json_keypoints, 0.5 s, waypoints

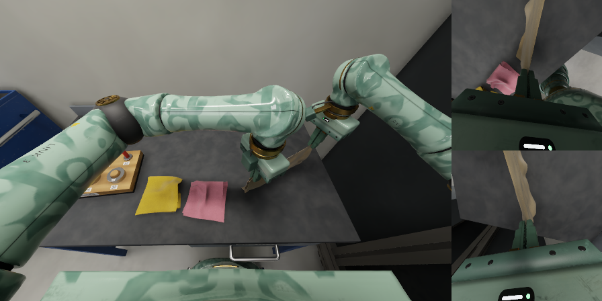R 464 -281 981, -1 0 -100, 88 48 -1, 2. L 348 -81 980, 0 0 -100, -88 -47 0, 3. Base. Head 0 52. Camera 150 0 1344, 62 0 -79, 0 -100 0
{"right": {"points": [464.7, -281.4, 1100.5, 453.8, -286.2, 980.6, 473.5, -275.4, 980.5]}, "left": {"points": [348.3, -81.8, 1099.7, 337.9, -86.6, 979.7, 357.9, -76.0, 979.7]}, "base": [0.0, 0.0, 0.000], "head": [-0.001, 0.906]}

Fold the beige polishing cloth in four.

{"right": {"points": [492.1, -264.1, 1102.9, 483.5, -271.3, 983.0, 498.7, -256.1, 982.9]}, "left": {"points": [321.4, -104.0, 1102.2, 313.7, -111.3, 982.2, 328.9, -96.5, 982.2]}}
